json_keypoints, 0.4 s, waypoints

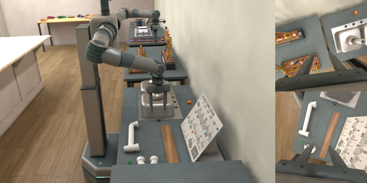R 393 -586 289, 0 0 -100, 99 17 0, 67. L 441 500 427, 0 0 -100, -11 -99 0, 67. Base. Camera 318 -1842 984, -3 91 -42, 100 1 -4
{"right": {"points": [393.2, -586.5, 409.3, 350.3, -593.8, 289.3, 436.1, -578.9, 289.4]}, "left": {"points": [441.5, 500.4, 547.0, 436.5, 457.0, 427.1, 446.1, 543.1, 426.9]}, "base": [0.0, 0.0, 0.000]}

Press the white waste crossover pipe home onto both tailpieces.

{"right": {"points": [393.0, -587.0, 409.2, 350.3, -594.3, 289.1, 436.1, -579.4, 289.2]}, "left": {"points": [441.8, 499.6, 547.3, 436.8, 456.2, 427.4, 446.4, 542.3, 427.2]}, "base": [-0.9, 1.2, -0.149]}
